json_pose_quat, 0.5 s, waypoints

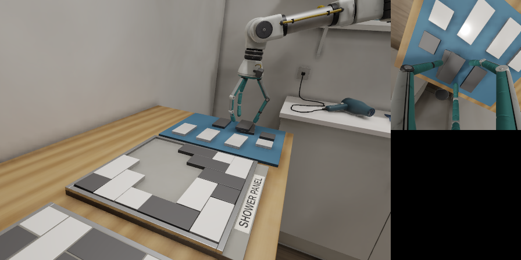R 479 -575 58, 1 1 -100, 100 -5 1, 76, tips 0 -45 200, 39 23 199, -38 22 199. Base. Camera 373 253 303, 30 -88 -36, -93 -35 8
{"arm": {"position": [0.479, -0.575, 0.058], "rotation": [0.001, -0.725, -0.688, -0.005], "gripper": 0.076, "thumb": [0.000, -0.045, 0.200], "index": [0.039, 0.023, 0.199], "middle": [-0.038, 0.022, 0.199]}, "base": [0.000, 0.000, 0.000]}

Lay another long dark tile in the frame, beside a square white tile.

{"arm": {"position": [0.479, -0.590, 0.055], "rotation": [-0.002, -0.725, -0.688, -0.001], "thumb": [0.000, -0.044, 0.200], "index": [0.039, 0.022, 0.199]}}
